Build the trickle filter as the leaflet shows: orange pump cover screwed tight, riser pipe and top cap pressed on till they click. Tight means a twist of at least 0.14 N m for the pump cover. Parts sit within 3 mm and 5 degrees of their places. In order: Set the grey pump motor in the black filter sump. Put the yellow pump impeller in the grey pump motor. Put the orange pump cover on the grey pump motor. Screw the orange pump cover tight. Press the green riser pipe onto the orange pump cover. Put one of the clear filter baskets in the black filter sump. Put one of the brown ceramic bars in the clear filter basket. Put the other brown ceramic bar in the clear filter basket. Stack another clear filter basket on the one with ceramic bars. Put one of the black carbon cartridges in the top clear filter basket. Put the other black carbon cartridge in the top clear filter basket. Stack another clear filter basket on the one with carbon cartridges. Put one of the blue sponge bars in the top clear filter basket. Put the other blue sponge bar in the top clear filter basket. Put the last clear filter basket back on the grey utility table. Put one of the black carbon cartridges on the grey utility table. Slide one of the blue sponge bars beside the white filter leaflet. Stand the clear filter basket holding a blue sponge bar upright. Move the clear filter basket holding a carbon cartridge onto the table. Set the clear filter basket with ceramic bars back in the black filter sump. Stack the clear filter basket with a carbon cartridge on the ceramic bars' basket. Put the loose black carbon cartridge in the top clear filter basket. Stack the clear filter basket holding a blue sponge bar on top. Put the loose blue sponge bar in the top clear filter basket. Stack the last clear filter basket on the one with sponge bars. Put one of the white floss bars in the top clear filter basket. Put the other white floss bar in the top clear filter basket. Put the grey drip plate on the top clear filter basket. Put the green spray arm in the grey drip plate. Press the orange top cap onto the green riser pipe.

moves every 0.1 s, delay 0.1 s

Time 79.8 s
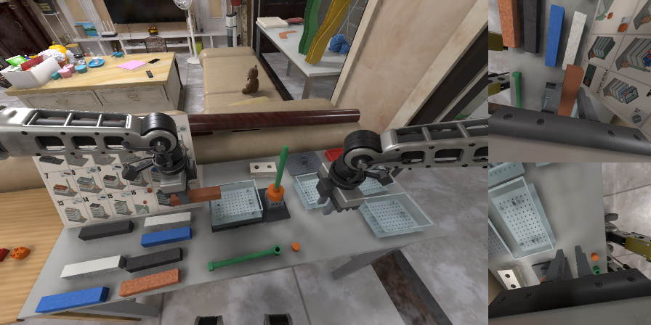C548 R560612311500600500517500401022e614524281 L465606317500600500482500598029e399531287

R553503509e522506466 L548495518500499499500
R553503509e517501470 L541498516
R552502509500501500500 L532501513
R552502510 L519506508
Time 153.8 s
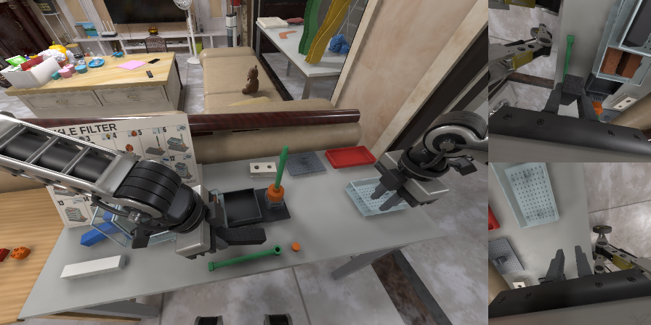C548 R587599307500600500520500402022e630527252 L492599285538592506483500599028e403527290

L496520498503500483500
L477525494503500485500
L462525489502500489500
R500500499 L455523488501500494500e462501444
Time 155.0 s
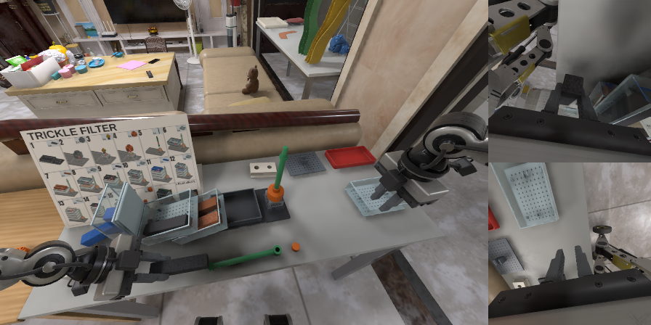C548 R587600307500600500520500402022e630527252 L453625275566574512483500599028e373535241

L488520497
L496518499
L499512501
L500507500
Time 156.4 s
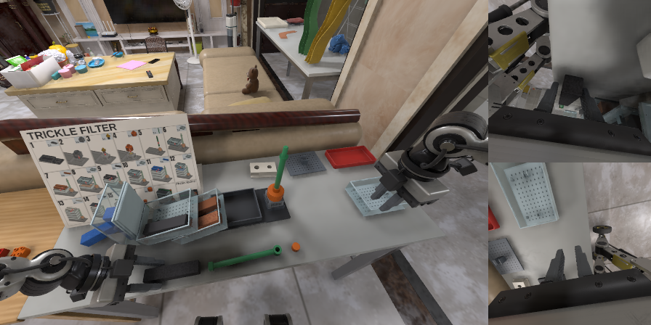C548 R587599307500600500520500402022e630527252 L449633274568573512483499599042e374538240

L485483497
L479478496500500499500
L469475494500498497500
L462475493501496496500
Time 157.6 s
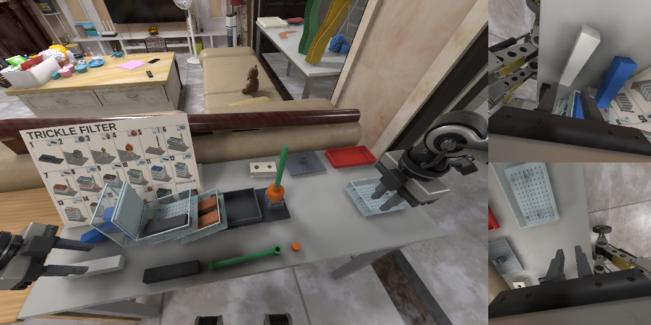C548 R587599307500600500520500402022e630527252 L405619281549586513467504594042e373524219

L476495535497494506500
L486495532499495502500
L495500522500497500500
L500505511
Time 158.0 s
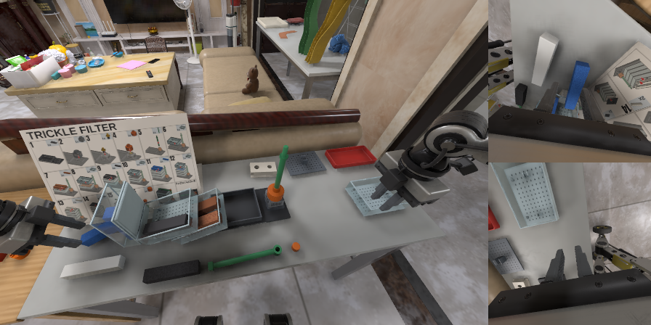C548 R587599307500600500520500402022e630527252 L395618293540591512459506591042e372528228

L501505504501499500500
hold
hold
L500500500
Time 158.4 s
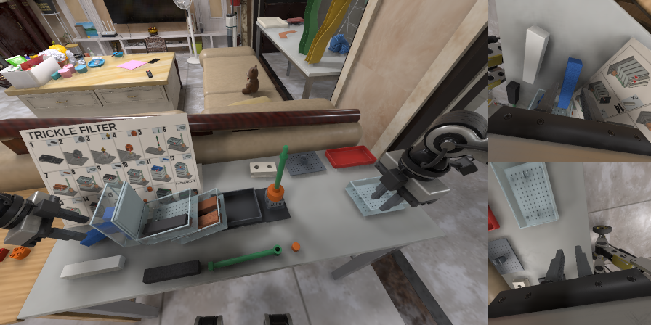C548 R587599307500600500520500402022e630527252 L394619298540591514456505590042e372530230

hold
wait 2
L502504501499501499500
L504510503498502499500
L507516503498501499500
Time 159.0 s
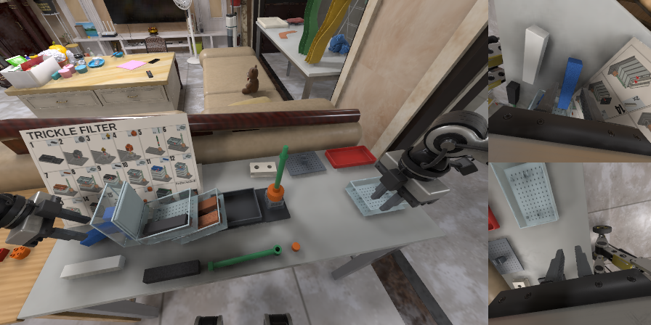C548 R587599307500600500520500402022e630527252 L394621298541590513457506590042e372530231

L509519503
L508516502
L505511501
L502505501
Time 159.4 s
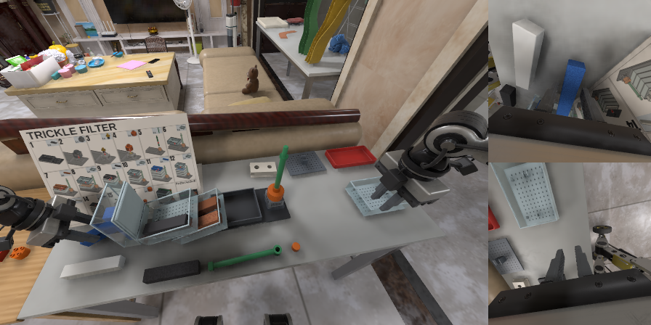C548 R587599307500600500520500402022e630527252 L398628299541590511458508590042e373534236

hold
hold
L500500500500500500460
L500500500500500500460
L500500500500500500460
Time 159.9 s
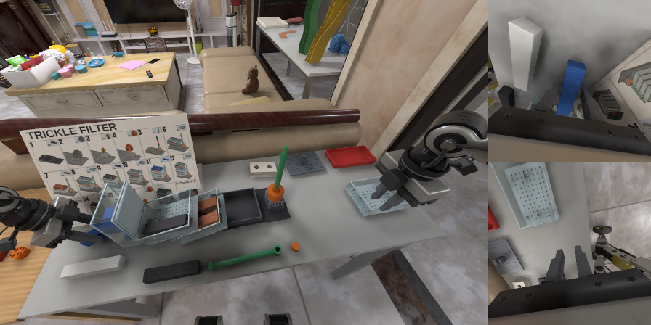C548 R587599307500600500520500402022e630527252 L398628300541590512458508590030e373534237

L500500500500500500490
L500500500500500500490
L500500500500500500490
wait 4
L500498500
L500497500
hold
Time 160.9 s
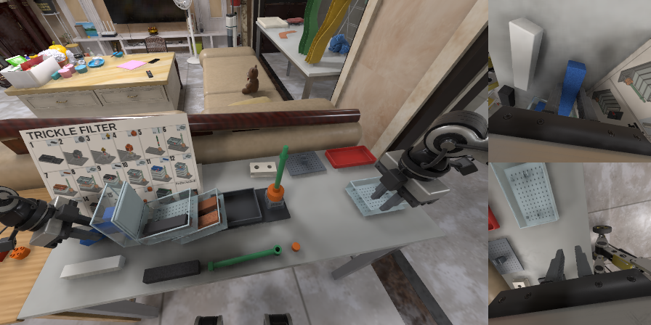C548 R587599307500600500520500402022e630527252 L398628300541590512458508590028e373534237

hold
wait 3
L495498498
L490497495500501500500
L485496492499502502500
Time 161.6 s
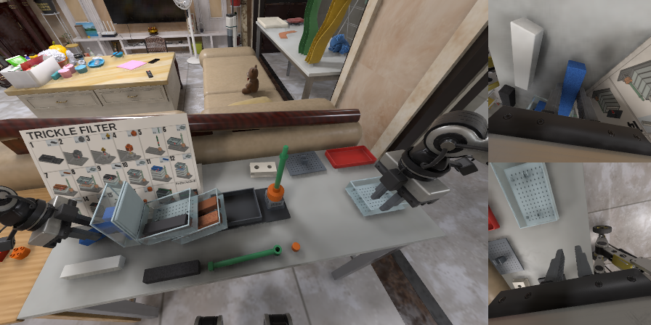C548 R587599307500600500520500402022e630527252 L397627299541590511458508590028e373534236

L483497491499504504500
L486499492499508508500
L489502493499511511500
L492504494499511512500
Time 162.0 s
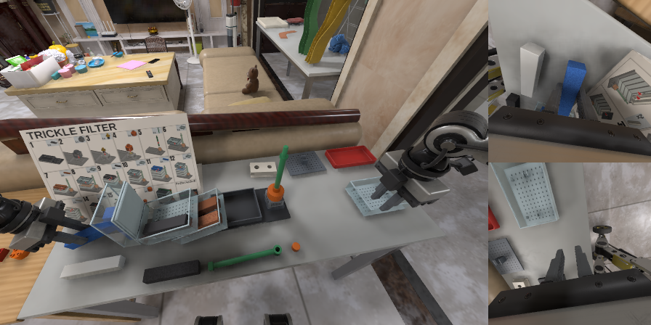C548 R587599307500600500520500402022e630527252 L391626296536593508464506593028e372532234

L492504495500511511500
L494506496500509509500
L496508497500506506500
L499510498500503503500
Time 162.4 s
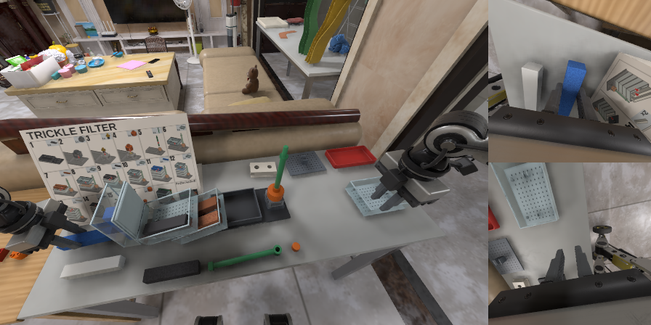C548 R587599307500600500520500402022e630527252 L388628294521598503478502598028e372532234

L499509499
hold
L500502500
hold
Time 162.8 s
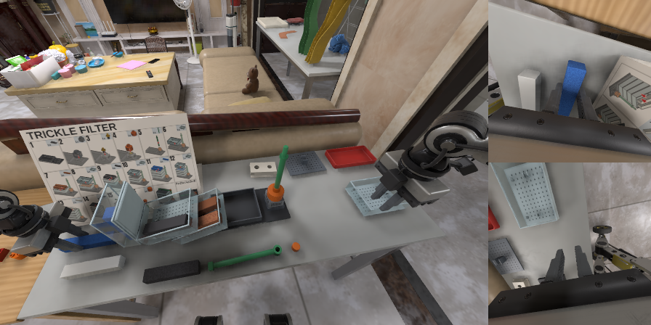C548 R587599307500600500520500402022e630527252 L387632293519598502481502598028e373533235

hold
L500500500500500500515
L500500500500500500514
hold
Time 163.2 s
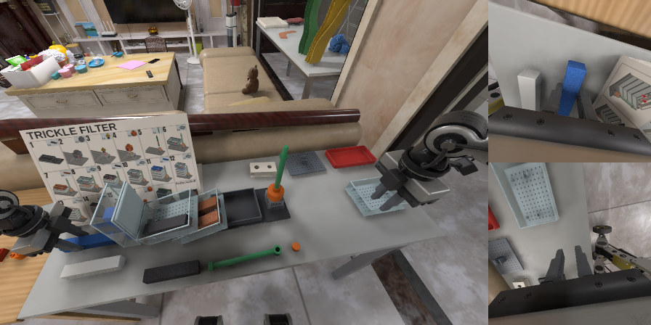C548 R587599307500600500520500402022e630527252 L387632293519598502480502598032e373533235

hold
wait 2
L499494500
L498487500
L498478499501500498500
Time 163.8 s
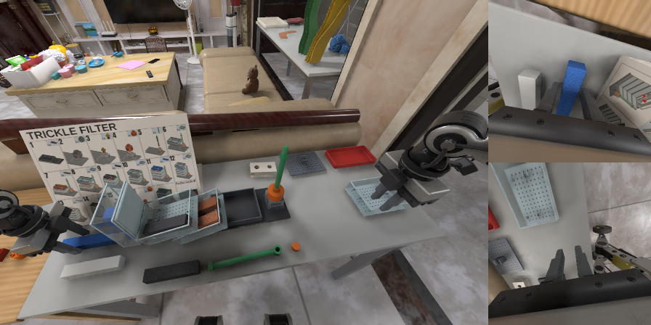C548 R587599307500600500520500402022e630527252 L387631293519598502480502598042e373533235

L500474498501500495500
L506480498502500490500
L512490498503501485472
L514495498504500483500
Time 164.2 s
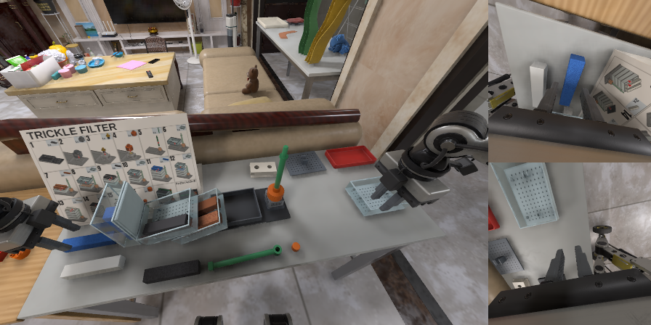C548 R587599307500600500520500402022e630527252 L388622292527596504481501598042e372529230

L515496498504500482500
L514495497504500482500
L513495497504500482500
L512495498504500482500
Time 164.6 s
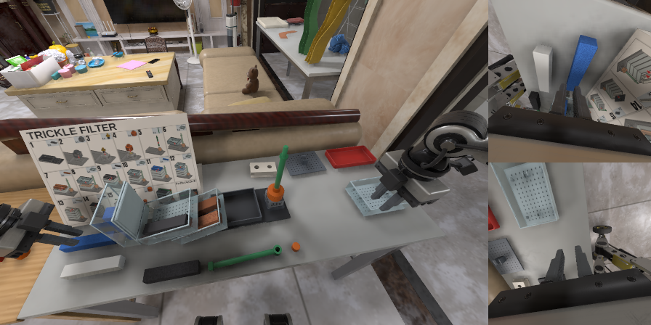C548 R587599307500600500520500402022e630527252 L394619291551586509481500598014e372529229

L512495498503500482500
L512495498503500482500
L511495498504500482500
L510495498504500482500
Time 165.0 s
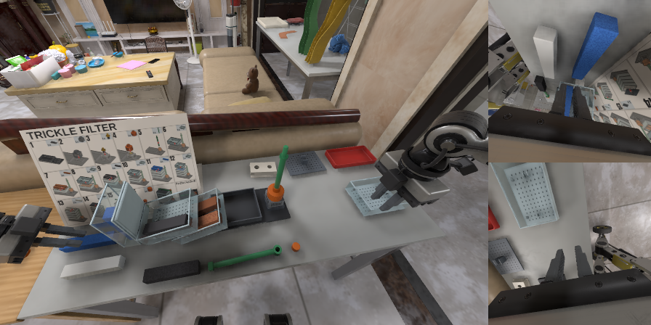C548 R587599307500600500520500402022e630527252 L399617290571569513481500598014e372531231

L510494498503500482500
L510494497503500482500e501510515
L509494497503500482500
L508493499504500483500
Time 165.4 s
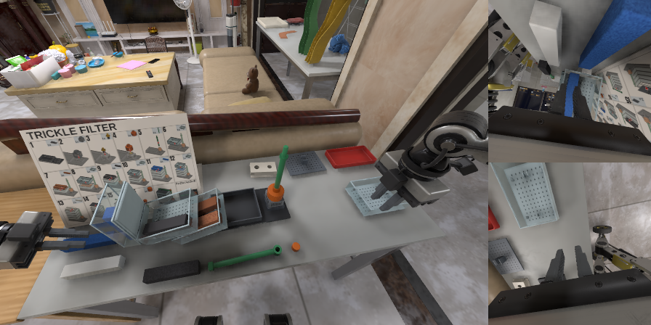C548 R587599307500600500520500402022e630527252 L403615289587546516481500598014e373535236

L509494497503501483500
L509493497503500482500
L509494497503500482500
L509494497503500484500
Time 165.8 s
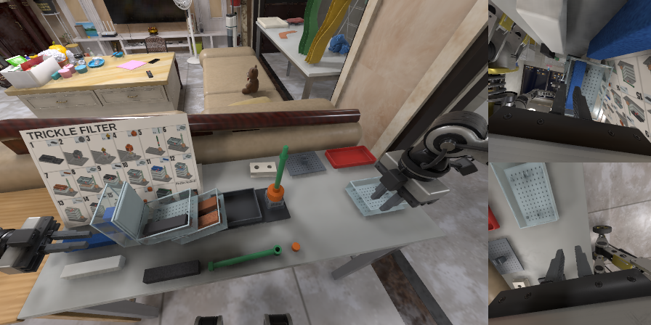C548 R587599307500600500520500402022e630527252 L407612288596521518482500598014e375542242

L509495497503500486500
L511497498502500491500
L512498501
L508499501
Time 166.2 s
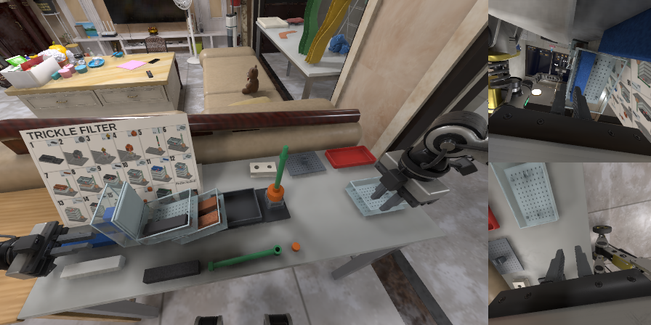C548 R587599307500600500520500402022e630527252 L411610287598501519481499598014e377548245

hold
hold
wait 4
L504500501
L508501502
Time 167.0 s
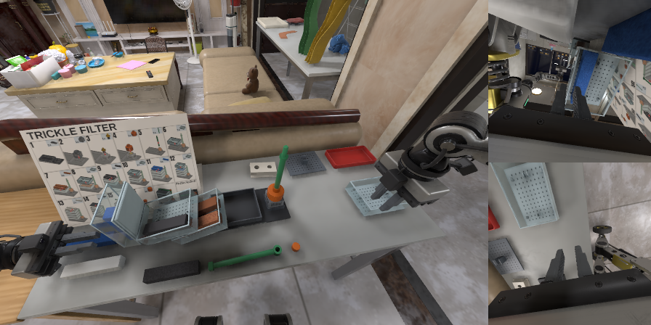C548 R587599307500600500520500402022e630527252 L413610287598500518482499598014e377547245

L512501503
L514500504
L515500503
L514500502
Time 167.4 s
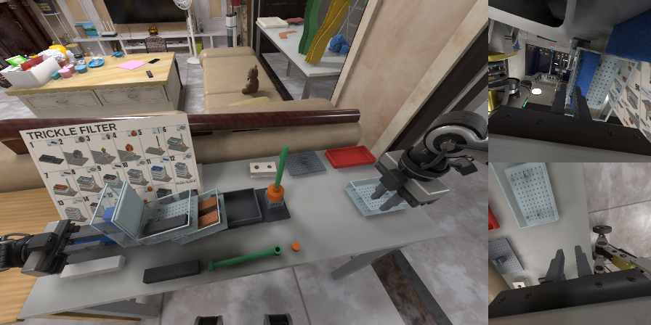C548 R587599307500600500520500402022e630527252 L418610289598500518482499598014e376547245

L510500502
L507500502
hold
hold
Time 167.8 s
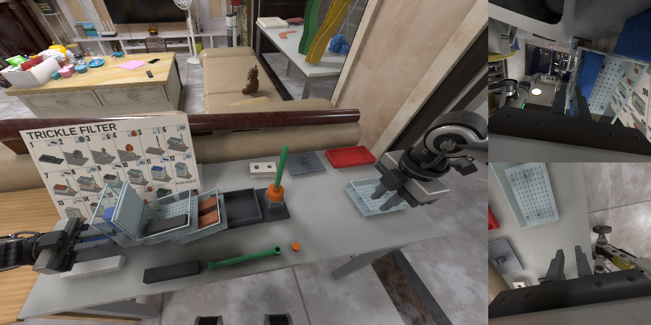C548 R587599307500600500520500402022e630527252 L422610290598500518482499598014e376547245

hold
L500500500500500500486
hold
hold
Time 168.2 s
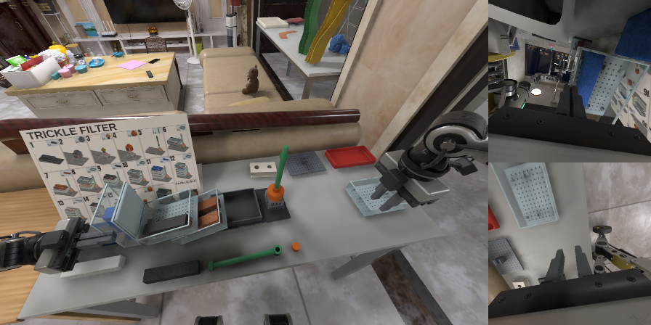C548 R587599307500600500520500402022e630527252 L423610290598501518482499598003e376547245

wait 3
L498496499499500501500
L497491499499500504500
L495488499499500507500
L493488498499500509500
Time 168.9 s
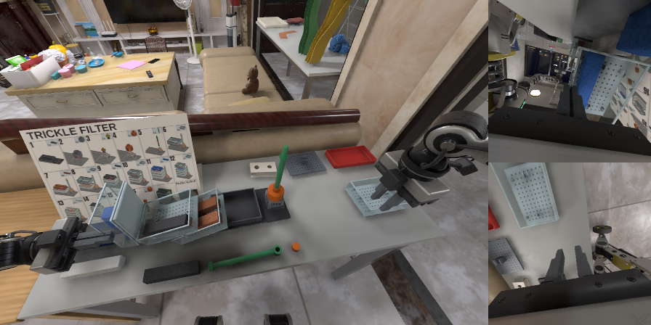C548 R587599307500600500520500402022e630527252 L422608289598504518482500598003e375544243

L491489498499500511500
L491489498498500512500
L491490497498500512500
L491491497498500512500
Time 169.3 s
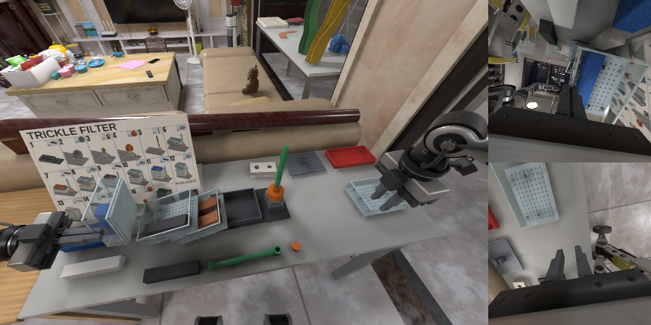C548 R587599307500600500520500402022e630527252 L419604288596520518482500598003e373535235

L490493497498500513500
L489495497498500514500
L488497497498501514500
L488499497497501515500
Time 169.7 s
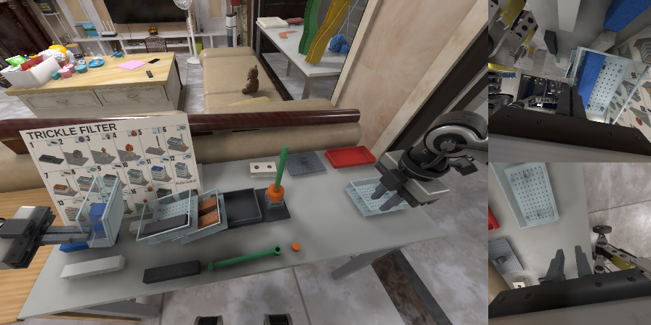C548 R587599307500600500520500402022e630527252 L414601287590540517482500598003e372528227

L488500496497500516500
L487500496498500516500
L487500496498500516500
L487501496497500517500
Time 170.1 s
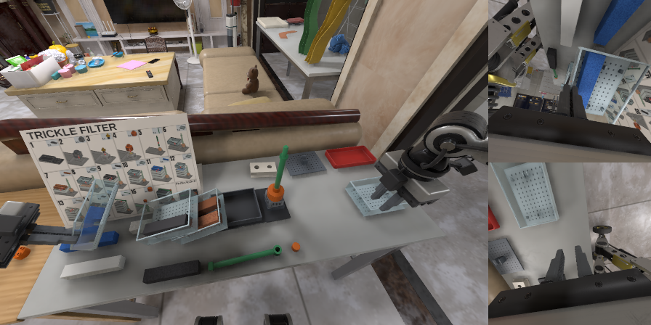C548 R587599307500600500520500402022e630527252 L409601286578560514482500598003e373524221

L486501496497500517500
L486500496497500516500e502495490
L486499496497500516500
L486499496498500516500
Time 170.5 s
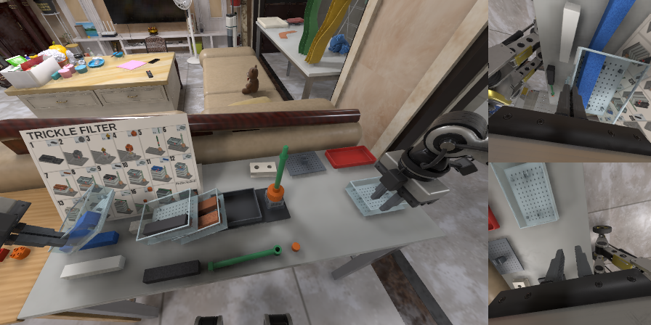C548 R587599307500600500520500402022e630527252 L403601284561579511482500598003e374520216

L486501496498500516500
L486502496497500516500
L487504497497500516500
L488506496497500516500
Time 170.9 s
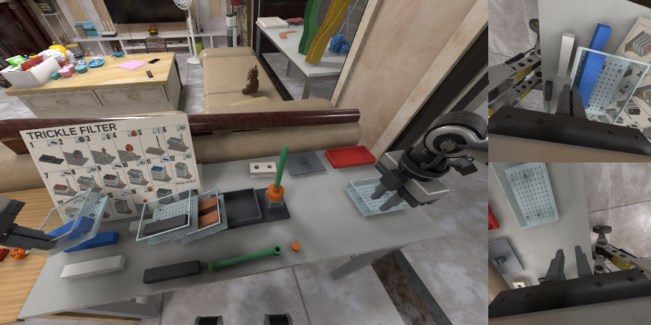C548 R587599307500600500520500402022e630527252 L397601282540592507482500598003e375518214

L489508496498500516500
L489511496498500515500
L489511497498500514500
L490511497497500513500
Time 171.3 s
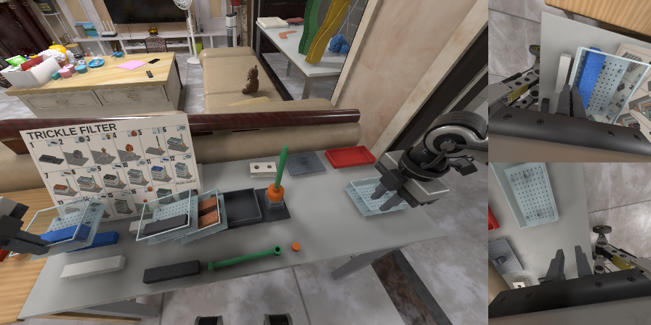C548 R587599307500600500520500402022e630527252 L392605280517599504482499598003e374517215

L493508498498500510500
L496504499499501507500
L498501499
L499500500500500501500
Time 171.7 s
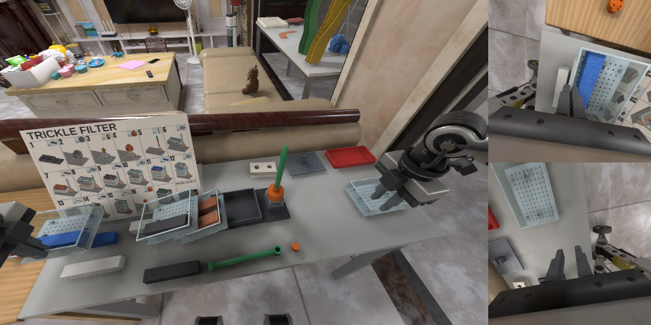C548 R587599307500600500520500402022e630527252 L389609279501600500482500598003e374518218

L500500500
L500500500
hold
hold
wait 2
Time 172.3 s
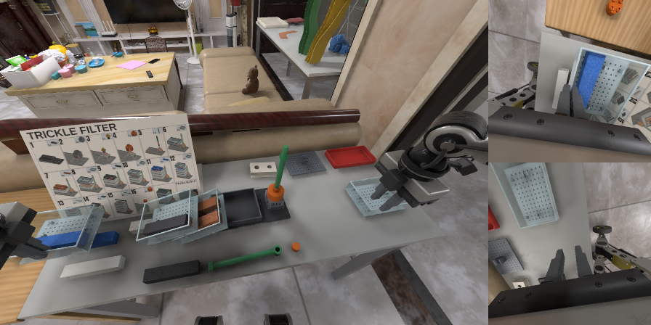C548 R587599307500600500520500402022e630527252 L388609279500600500482500598003e374518218

hold
L500500499
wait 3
R493500500500500500487
R485500499
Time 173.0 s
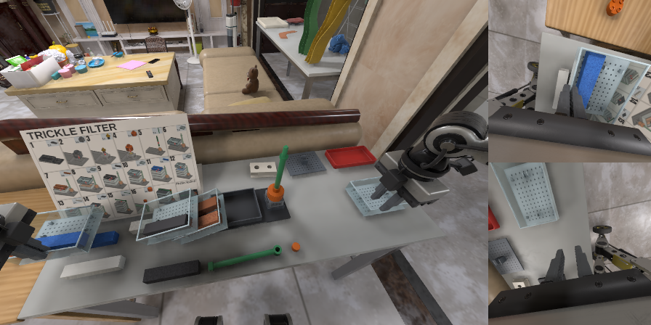C548 R587599307500600500520500402022e630527252 L388609279500600500482500598003e374518218

R472500497
R460500496500500501500e491493526
R451500495e486493536
R447500495500501501500
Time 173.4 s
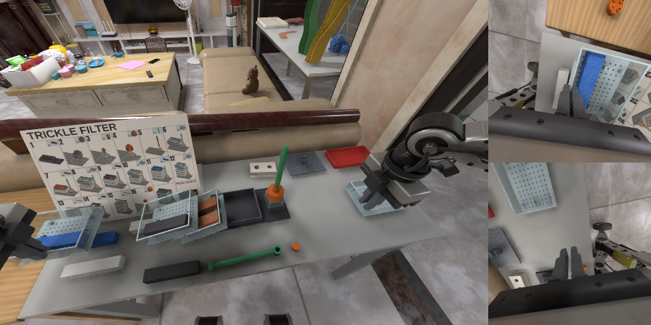C548 R575599306500600500520500402007e628526259 L388609279500600500482500598003e374518218

R445500494
R445499495500501501500
R445500494e467497544
R445500495e461499543
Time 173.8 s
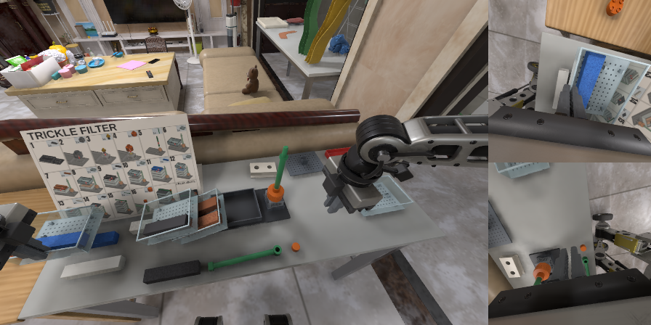C548 R552599303499600500519500402007e617525278 L388609279500600500482500598003e374518218

R445500495500500501500e456500540 L500499500
R445500494500501502500e454502535
R446500494e454504530
R446500495e449504527
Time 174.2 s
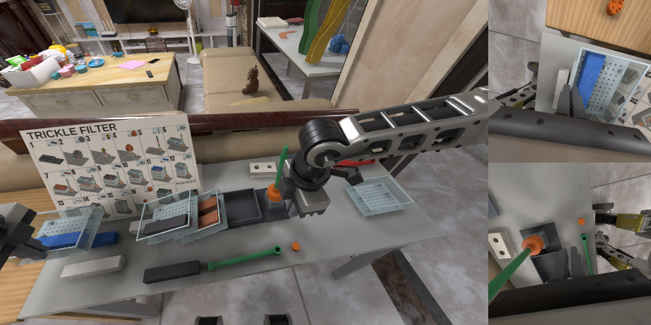C548 R528599301498600500519501402007e598525296 L388609279500600500482500598003e374518218

R445500495500500501500e448504522 Le500502500
R445499495500500502500e448504517
R446500494
R445499495
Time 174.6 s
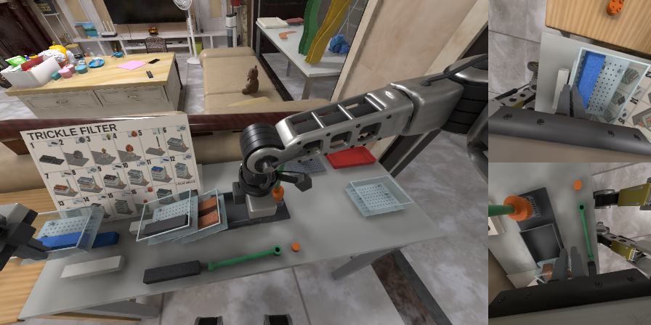C548 R504599298497600500518500402007e575527305 L388609279501600500482500598003e374519218

R445501495500501501500
R445500495
R446500494501500502500
R447500495501500502500
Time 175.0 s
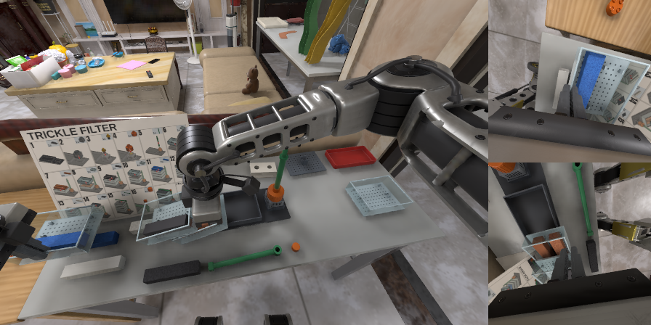C548 R480599296496600500517500401007e552529307 L388609279500600500482500598003e374519218

R454503496
R464507497
R479511499
R492513501500500501500
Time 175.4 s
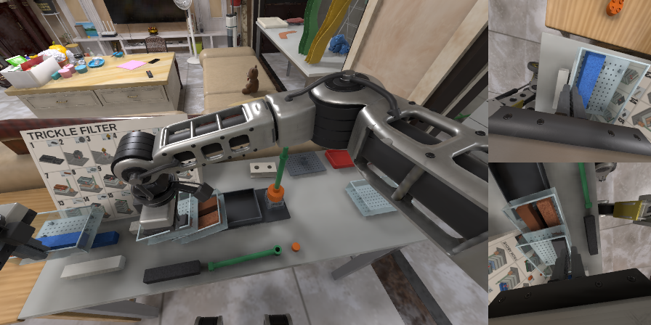C548 R462600294495600500517501401007e533532303 L388609279500600500482500598003e374519218

R499509501
hold
hold
hold
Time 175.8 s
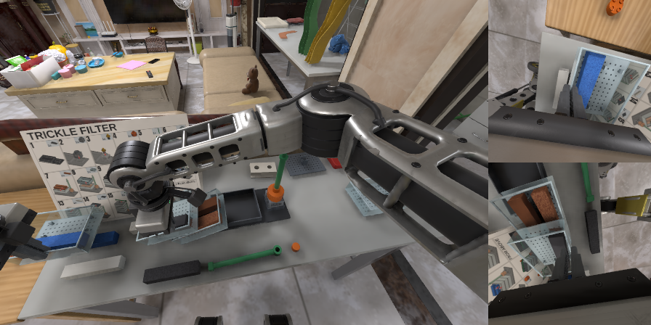C548 R458604294494600500517501401007e531535302 L388609279500600500482500598003e374519218

hold
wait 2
R500498507500500501511
R500496516500500502500
R499494529500500504500
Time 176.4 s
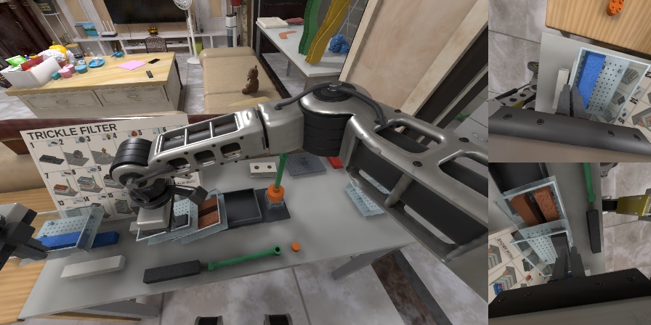C548 R458604296493600500517501401007e532534303 L388609279500600500482500598003e374519218

R498494540499500505500
R499498546499500506500
R499503545499500506500
R499505534500501505500
